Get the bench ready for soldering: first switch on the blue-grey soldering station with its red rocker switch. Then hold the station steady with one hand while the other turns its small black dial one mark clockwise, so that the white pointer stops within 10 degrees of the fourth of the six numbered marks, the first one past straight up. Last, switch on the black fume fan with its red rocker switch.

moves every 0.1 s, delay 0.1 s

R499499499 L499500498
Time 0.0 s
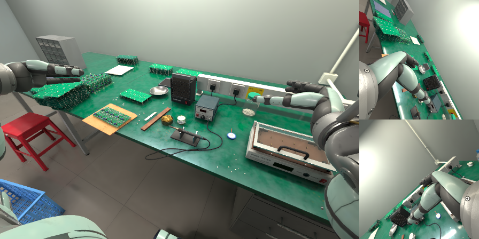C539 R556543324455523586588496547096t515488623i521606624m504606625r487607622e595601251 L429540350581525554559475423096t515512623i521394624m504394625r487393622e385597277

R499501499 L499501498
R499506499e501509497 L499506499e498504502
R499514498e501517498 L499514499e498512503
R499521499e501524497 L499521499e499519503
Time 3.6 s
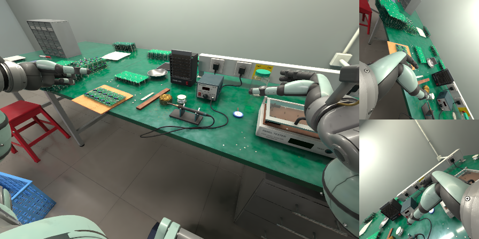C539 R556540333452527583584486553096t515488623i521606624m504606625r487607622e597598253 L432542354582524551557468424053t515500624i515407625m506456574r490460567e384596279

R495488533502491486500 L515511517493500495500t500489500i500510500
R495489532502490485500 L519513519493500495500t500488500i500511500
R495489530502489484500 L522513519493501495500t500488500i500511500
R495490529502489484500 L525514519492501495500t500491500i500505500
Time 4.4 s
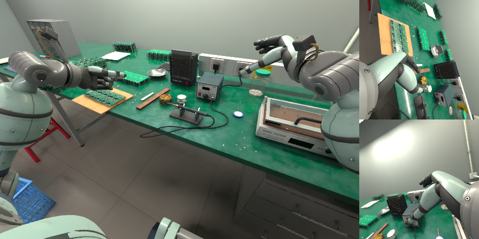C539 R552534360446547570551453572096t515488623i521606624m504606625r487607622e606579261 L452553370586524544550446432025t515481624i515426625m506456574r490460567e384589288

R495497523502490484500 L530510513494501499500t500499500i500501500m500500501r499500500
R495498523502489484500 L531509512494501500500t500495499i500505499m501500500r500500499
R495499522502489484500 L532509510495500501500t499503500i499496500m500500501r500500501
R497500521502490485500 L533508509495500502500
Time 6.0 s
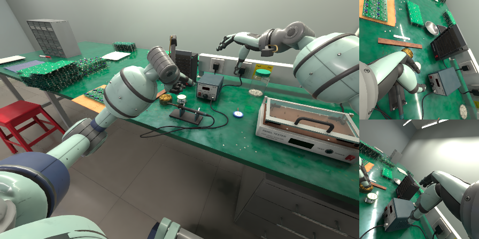C539 R549546395473583549450445567096t515488623i521606624m504606625r487607622e592546280 L511568383574550545567451444023t515479624i515426626m506457574r490460566e428580325

R499527507502490484500 L524508508506496507500
R500528504502491486500 L519510510505497505500
R502527502501492488500e474494509 L514511510504498504500
R503524499501493490500e478492508 L510510509503499503500
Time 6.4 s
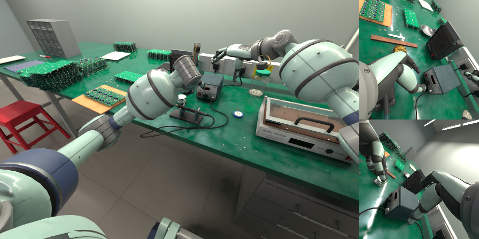C539 R549559399485587547431456557096t515488623i521606624m504606625r487607622e582545284 L521572387566553553574462444023t515479624i515426626m506457574r490460566e439578328

R504518497501495491500e482494506 L506508508
R503515495501497494500e486499505 L503507506
R502509495501498496500 L501505504
R501503495 L501501501
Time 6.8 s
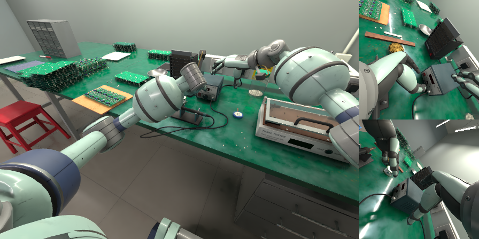C539 R551567400491588547422464552096t515488623i521606624m504606625r487607622e579544286 L523577391565553554575465444023t515479624i515426626m506457574r490460566e442579327

R499499494500500500500
hold
L499499499
hold
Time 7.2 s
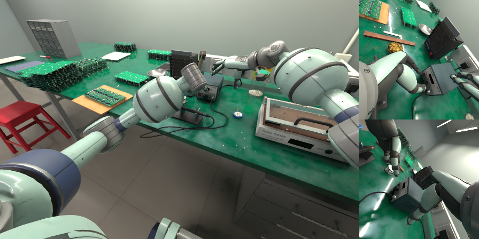C539 R551568400491588547422464551096t515488623i521606624m504606625r487607622e579544286 L523577391565553554575465444023t515479624i515426626m506457574r490460566e442579327

hold
R499497493 L499498498
hold
hold
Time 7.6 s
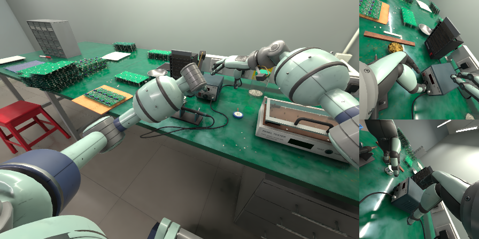C539 R551567400491588547422464551096t515488623i521606624m504606625r487607622e579544286 L523577391565553554575465444023t515479624i515426626m506457574r490460566e442579327

hold
R502503495 L500501500
R505507495501501499500 L501504500
R507511496501502498500e495503501 L502506501
R507513496502502498500e497503502 L503507502501500501500
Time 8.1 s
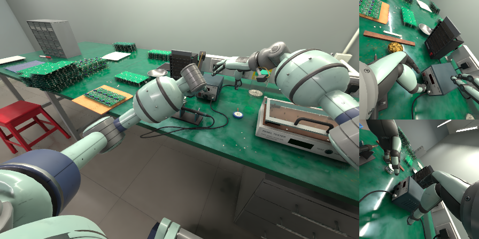C539 R553569400492587548422465551096t515488623i521606624m504606625r487607622e580545285 L523578391565553554575465444023t515479624i515426626m506457574r490460566e442580327

R505511496 L503508503
R502510495501501499500 L504508503
R500510494 L504510504
R500508494 L504507506
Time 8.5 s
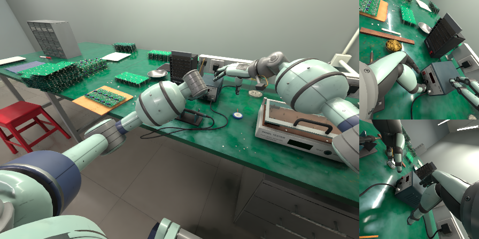C539 R555576401495587549422465552096t515488623i521606624m504606625r487607622e582548285 L525582392565553554575466444023t515479624i515426626m506457574r490460566e442582326

R501507493 L503504505
R500508492 L502502505
R500508493i501497501 L502501505
R499507494i502495502 L502500504
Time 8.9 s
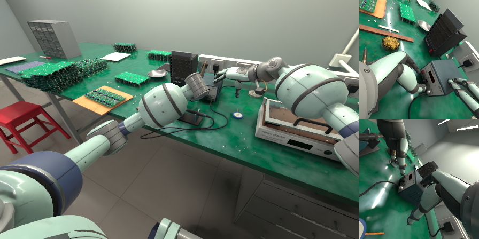C539 R556578400494586550423464552096t515488623i519610623m504607625r487607622e585551284 L527585395565553554575466444023t515479624i515426626m506457574r490460566e444582326

Ri503493503 L501500504
L502499504
R498505494i504491504m502497501 L503498503
Ri504490504 L504498503
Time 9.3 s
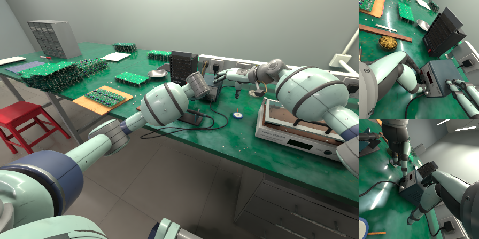C539 R556579400494586551423463552096t515488623i519611622m503608625r487607622e586552283 L528585397565553555575466444023t515479624i515426626m506457574r490460566e445582327

R498505494i505489504 L503498503
Ri505488504 L503498502
R498506494m502497501
Ri506487505
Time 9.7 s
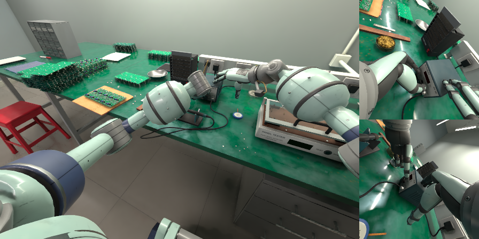C539 R555579399494586551423463553096t515488623i519610623m504607625r487607622e586552283 L529584399565553555575466444023t515479624i515427626m506457574r490460566e447581327

Rm502497501 L500500500
Ri506486505m501496500
Ri506485505m501496500 Li499499499
hold
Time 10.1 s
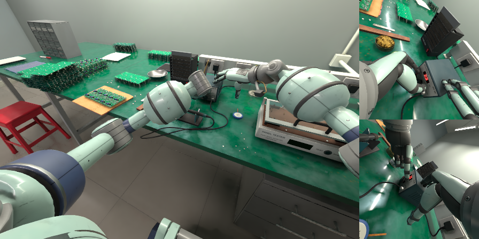C539 R555579399494586551424463553096t515488623i519609623m504607625r487607622e587552283 L529584399565553555575466444022t515479624i515427626m506457574r490460566e448581327

Ri507485505 L500500500
hold
Ri507485505 L501500499i500500501
Ri507484505
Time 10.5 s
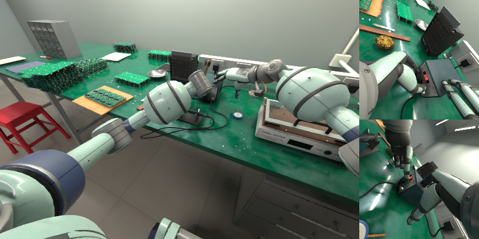C539 R555578399494586551424463553096t515488623i520608623m505605625r487607622e587552283 L529584399565553555575466444023t515479624i515427625m506457574r490460566e448581327

R499507494m500499501
hold
Ri507484505 L499500498498500500500
R501508495m499500500 L497499494496499499500
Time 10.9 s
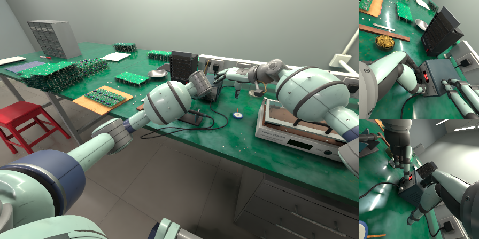C539 R555578399494586551424463553096t515488623i520607624m505605626r487607622e586552283 L530584399565553555575466444023t515479624i515427626m506457574r490460566e448581327

R501506496m499500500 L496498491493498497500
R501504496i506483505m499501500 L496500491489497495500
R501504496m500502499 L497502492487496494500
L498504494486496494500
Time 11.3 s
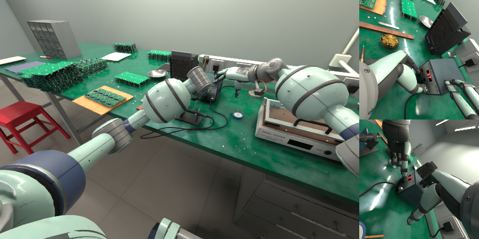C539 R555578400493586551424463553096t515488623i523606624m504605626r487607622e585551283 L528584396565556551575458450023t515479624i515426626m506457574r490460566e448581327

L499505496487497495500
Ri503485504 L500506498489497495500
Ri502485504 L501505499493498497500
L501503499497499499500
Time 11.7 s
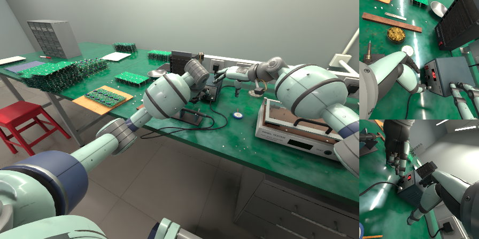C539 R555577400494586551423463553096t515488623i524605624m504607625r487607622e584551284 L528586394567560544574443463023t515479624i515426626m506457574r490460566e451581327

Ri502485504
Ri502485504 L500499499500500500500
Ri501485504
hold
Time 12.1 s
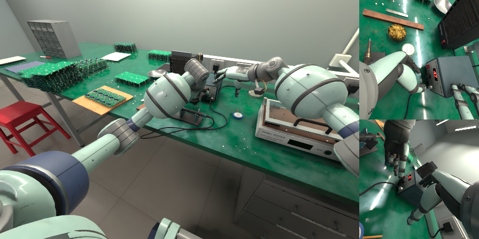C539 R555578400494586551423463553096t515488623i523605624m504607625r487607622e584551284 L528587394568560542574442465023t515479624i515426626m506457574r490460566e452581327

hold
hold
Ri502486504
L501500503
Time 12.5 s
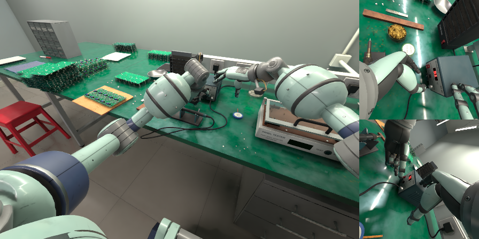C539 R555578400494586551423463553096t515488623i522605624m504607625r487607622e584551284 L528587394568560542574442465023t515479624i515426626m506457574r490460566e452581327

L503502509
L505503512499499500500t500498501i500505500
Ri502486503 L506503511t500494501i500508500
L504502508t500491500i500511500
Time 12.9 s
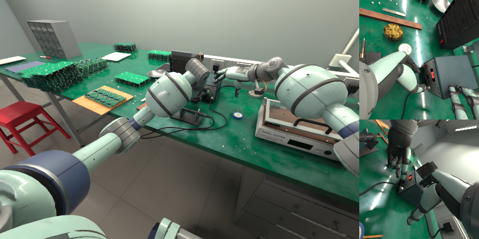C539 R555578400494586551423463553096t515488623i521605624m504607625r487607622e584551284 L529588397567561542574442466022t515479624i515427626m506457574r490460566e454580327

Lt500489500i500507500
Lt500495500i500501500
Lt500496500
Ri503490502 L501499499502500502500t500499499i501507498
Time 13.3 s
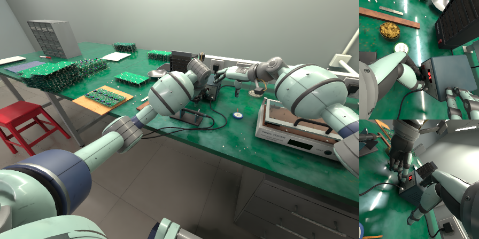C539 R555577400494586551423463553096t515488623i520603625m504607625r487607622e584551284 L530589400567561542574441467009t515469625i515435626m506457574r490460566e456579327

Ri503491502 L502498499504500507500t501494498i502512497m500500498r500500497
Ri504492502 L502497498506500512500t500496498i501511498m500500497e511488504
Ri504493502 L502497498507500516500t500495498m500500497r500500497
Ri505494501 L502497498507500517500t500494498i502512497m500500497r500500497
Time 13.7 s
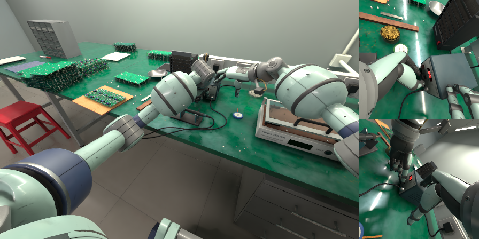C539 R555578400494586551423463553096t515488623i520603625m504607625r487607622e584551284 L531589399561565545579450464006t516467624i515436626m506456572r490460564e457577328

L503497497507500517500t501492498i502513496m500500497r500500497
Ri505495501 L503497498508500517500t501491498i502513496m500500497r500500497
Ri506496501 L503498498508500518500t501491497i502514495m500500497r500500497
Ri506496501 L502498498508500517500t501490497i502515495m500500497
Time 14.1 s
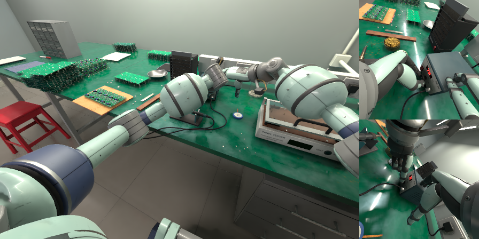C539 R555578400494586551423463553096t515488623i520604624m504607625r487607622e584551283 L531589399544572553588476460005t515467624i515438626m506456569r490460560e462574329

Ri506496501 L502498498508500517500t501491497i502513495m500500497r500499497
Ri506496501 L502498497508500517500t502493498i502510497m500500497
Ri506497501 L503498497508500517500t501497499i501507498m500499499r500498499e518491499
L502499497507500515500m500500501r500499501
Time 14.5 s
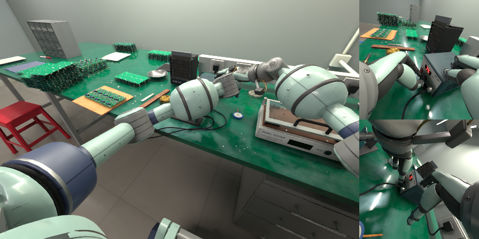C539 R556578400494586551423464553096t515488623i520606624m504607625r487607622e584551283 L531589399525574562591504458003t514466623i516439625m507456565r490459557e467571328

Ri506497501 L502499498506500513500m500500502r500500503
L501499498504500509500i501507498m500500503
Ri506497501
Lr500500501
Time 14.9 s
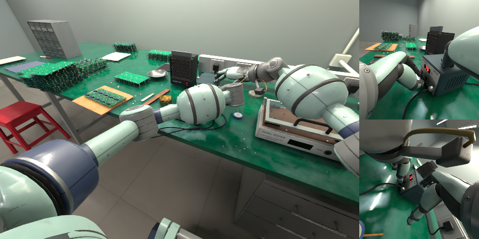C539 R556578400494586551423464553096t515488623i521607624m504607625r487607622e584551283 L531589399512572568588523459003t514465623i515439625m507456566r490458559e470569328

Ri507497501 Lt501498500
hold
Li501505499
Ri506497500 Lt500498500i501506499
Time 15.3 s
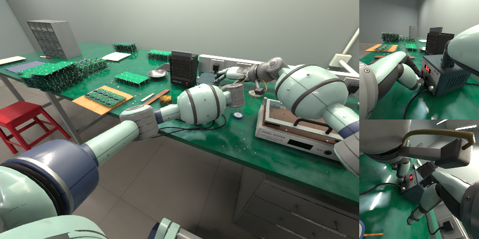C539 R556578400494586551423464553096t515488623i521608623m504607625r487607622e584551284 L531589399511572569588525460000t515464623i516442625m507456568r490458560e470569328

L500500499t500497499i501507498m500500499r500500499
Lt499504502i499497501m500502505r500501505
Li499496501
Li499495501r500501505
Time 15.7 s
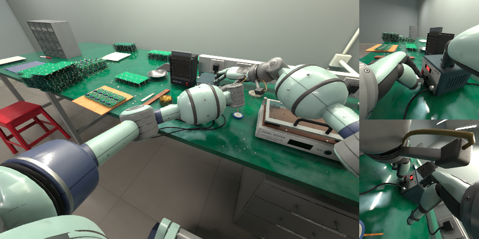C539 R556578400494586550424464553096t515488623i522608623m504607625r487607622e584551284 L531589399511572569588525460000t515462623i516443625m507456568r490459561e470569328

Ri505497501 Li500498500m500500502
Li500500499m500499502r500500501
Li500501500
hold
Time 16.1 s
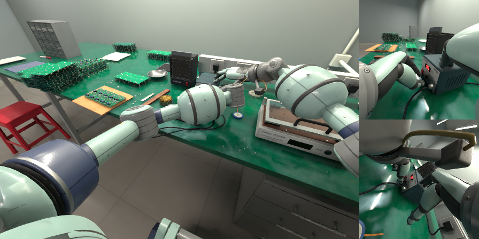C539 R556578400494586550423464553096t515488623i522609623m504607625r487607622e584551284 L531589399511572568588525459004t515467625i516439625m507457573r490460566e470569328

hold
Ri504496501
hold
hold
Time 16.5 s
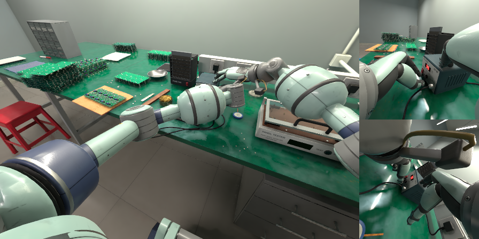C539 R556578400494586550423464553096t515488623i522609623m504607625r487607622e584551284 L531589399511572568588525459004t515467625i515439626m507457574r490460566e470569328

Ri503495501
hold
hold
hold
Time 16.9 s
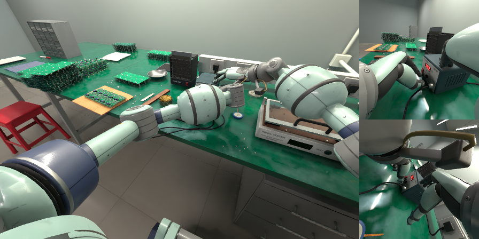C539 R555578400494586550423464553096t515488623i522609623m504607625r487607622e584551284 L531589399511572568588525459004t515467625i515439626m507457574r490460566e470569328

L497498495t501502500i500498500
R500502494 L495497491t500504500i499496500
R503494493500500499500i502494502 L493491492500502503500
R506486492 L491484495500505506500i500498500
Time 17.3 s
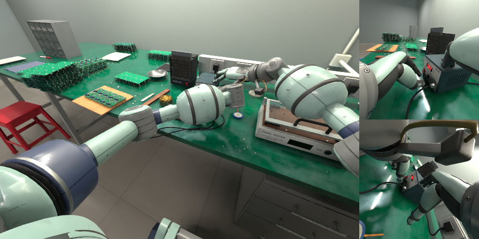C539 R555578400494586550423464553096t515488623i522609623m504607625r487607622e584551284 L530588398512572568588525459006t515469625i515438626m507457574r490460566e469569328

R510479489500501500500 L490479500500508509500
R510475485i499503499 L489478505499510511500
R513473479i498506498 L489479509499511512500
R515475473501500499500i498506498 L490480511500512513500
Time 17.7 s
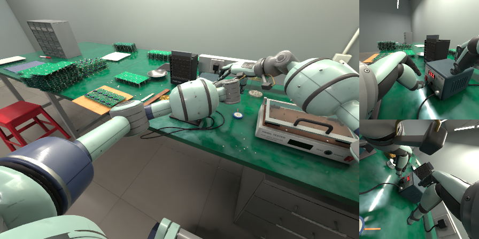C539 R559571397494586550424464554096t515488623i523600626m504607625r487607622e590549281 L526581398510574567579535450009t515471625i515436626m507457574r490460566e462565331

R516479469 L490481512500512513500e485485505
R514483469 L491483512500512513500e487483505
R511486471e520497485 L492484511500512513500e487488503
R509490475 L493486511499512514500e489490502
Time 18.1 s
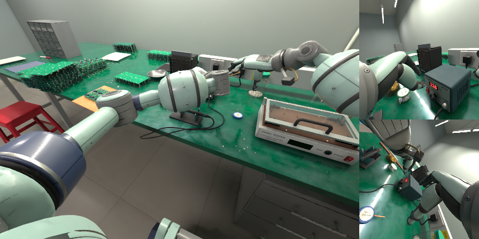C539 R565562386495586551423464553096t515488623i521604625m504607625r487607622e604547272 L522573403507575565561548438009t515471625i515436626m507457574r490460566e454558334

R507493481 L494487512499513514500
R504497486 L496489512500513513500
R501498492 L497490512500512513500
L498492512500512513500
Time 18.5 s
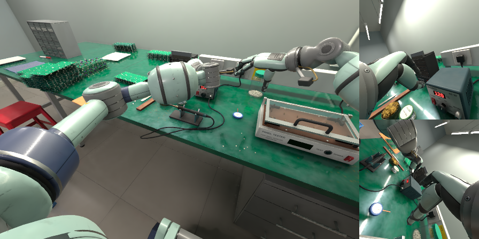C539 R569559378495586551423464553096t515488623i521604625m504607625r487607622e612546266 L520568409504577564538558428009t515471625i515436626m507457574r490460566e447553335

R500499498 L499493513500512513500
L500495512500512513500
L501496511499512513500
L501496511499513513500
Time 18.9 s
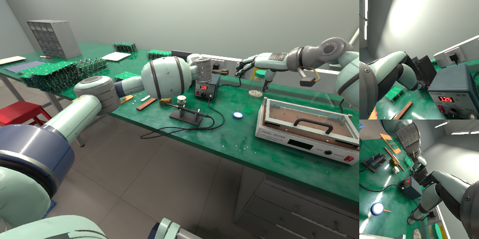C539 R569559377495586551423464553096t515488623i521604625m504607625r487607622e612546265 L520566415499577564512563423009t515471625i515436626m507457574r490460566e443550335

L502498510500513513500e503493501
L502499510500512513500e505493501
L503500510500512513500e507495501
L503502510500513513500e507498501
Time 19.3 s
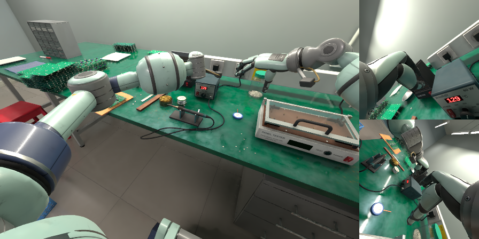C539 R569559377495586551423464553096t515488623i521604625m504607625r487607622e612546265 L521566420496577563485562423009t515471625i515436626m507457574r490460566e441546335

L503501509500513513500e507496501
L502503508500512513500
L503504508499512513500
L503504508499512513500
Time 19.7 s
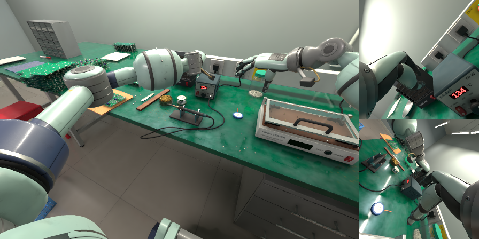C539 R569559377495586551423464553096t515488623i521604625m504607625r487607622e612546265 L522567424492576564459557428009t515471625i515436626m507457574r490460566e440543335

L503506508500512513500
L502506508500512513500
L502506508499511512500
L502506507499510511500
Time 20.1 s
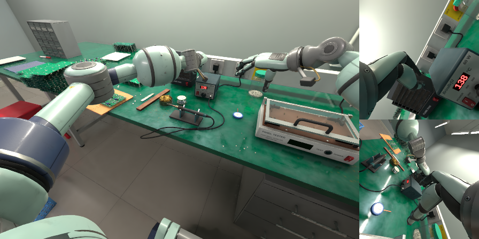C539 R569559377495586551423464553096t515488623i521604625m504607625r487607622e612546265 L524570429489575566437546437009t515471625i515436626m507457574r490460566e442541335

L502505506500509509500
L501504505500508508500
L500504503500506506500
L500503502500504504500
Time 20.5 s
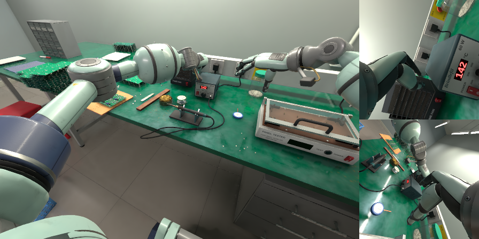C539 R569559377495586551423464553096t515488623i521604625m504607625r487607622e612546265 L524572432487573567423535447009t515471625i515436626m507457574r490460566e445539335

hold
hold
hold
hold
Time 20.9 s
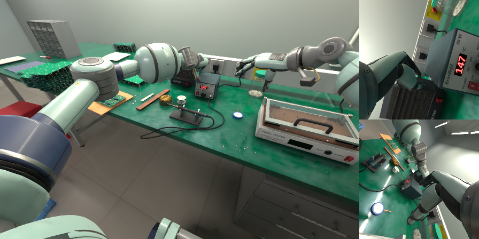C539 R569559377495586551423464553096t515488623i521604625m504607625r487607622e612546265 L525573434487573567420533450009t515471625i515436626m507457574r490460566e446538335

hold
L499499497
hold
L499499497
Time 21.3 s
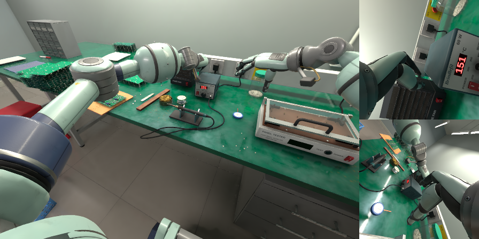C539 R569559377495586551423464553096t515488623i521604625m504607625r487607622e612546265 L525573433487573567420533450009t515471625i515436626m507457574r490460566e446538335

hold
L499500497
L499500498
L501504503
